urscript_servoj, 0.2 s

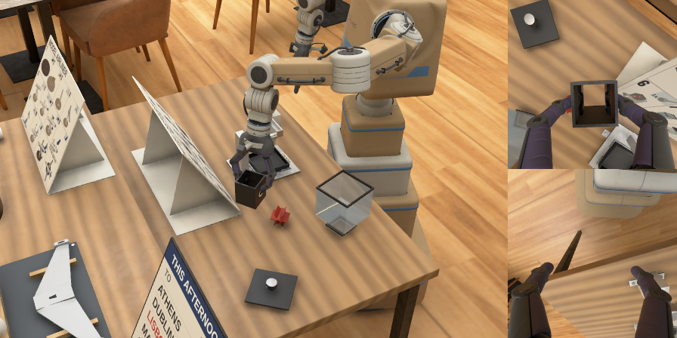R joints 106 1 -113 136 -72 -15 131, 260 -121 81, 19 0 -98, -1 100 0, 120, tips 0 -69 146, 0 68 146. L joints 115 56 -120 86 -79 0 -92, 433 507 145, 13 18 -97, 86 -51 2, 53, tips 0 38 146, 0 -32 146. Torso joints 441. Base. Camera 471 1727 1171, -3 -78 -63, -100 5 -1
servoj([1.8430, 0.0167, -1.9785, 2.3724, -1.2480, -0.2625, 2.2922]) # right
rq_move(12) # right
set_thumb([0.000, -0.069, 0.146]) # right
set_index([0.000, 0.068, 0.146]) # right
servoj([2.0091, 0.9826, -2.0928, 1.5068, -1.3731, 0.0028, -1.6106]) # left
rq_move(147) # left
set_thumb([0.000, 0.038, 0.146]) # left
set_index([0.000, -0.032, 0.146]) # left
set_torso([0.441])
set_base([0.000, 0.000, 0.0000])

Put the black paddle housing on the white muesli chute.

servoj([1.8430, 0.0162, -1.9784, 2.3732, -1.2485, -0.2633, 2.2934]) # right
servoj([2.1381, 0.8736, -2.1933, 1.6400, -1.4062, 0.1201, -1.2510]) # left
rq_move(176) # left
set_thumb([0.000, 0.016, 0.140]) # left
set_index([0.000, 0.002, 0.134]) # left
